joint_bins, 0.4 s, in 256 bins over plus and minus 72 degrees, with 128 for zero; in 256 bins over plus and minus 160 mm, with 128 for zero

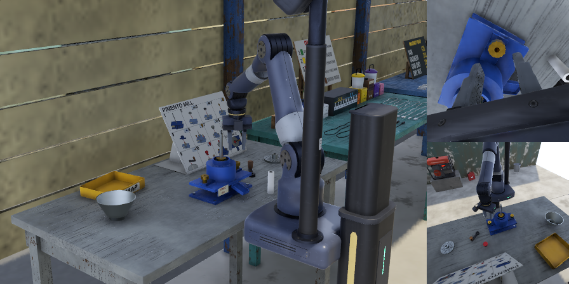R joints 27 36 83 0 62 18, 477 -212 158, -1 0 -100, -70 -71 1, 40. Torso joints 520. Base. Camera -799 1441 817, 62 -73 -29, -77 -64 -1

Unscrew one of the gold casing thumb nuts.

128 129 129 128 126 128 94 128 128 128 128
